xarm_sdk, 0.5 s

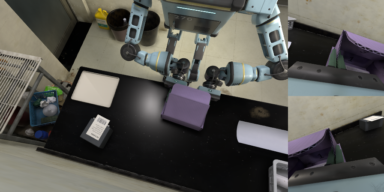R 518 -19 99, 98 -14 -14, -15 -98 -8, 2. L 527 166 98, 99 0 -13, 1 -100 6, 2. Base. Camera 845 -9 941, -35 -16 -92, -28 96 -5
right.set_servo_cartesian([517.9, -19.2, 99.1, -149.2, -80.6, -39.3])
right.set_gripper_position(18)
left.set_servo_cartesian([527.1, 165.9, 98.5, 154.6, -81.5, 25.7])
left.set_gripper_position(17)
base.move(0.0, 0.0, 0.0)

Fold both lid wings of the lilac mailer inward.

right.set_servo_cartesian([517.3, -16.9, 97.1, -151.9, -80.8, -36.2])
right.set_gripper_position(3)
left.set_servo_cartesian([527.7, 163.9, 96.5, 156.4, -81.1, 23.4])
left.set_gripper_position(249)
base.move(-0.1, 0.1, 0.0)
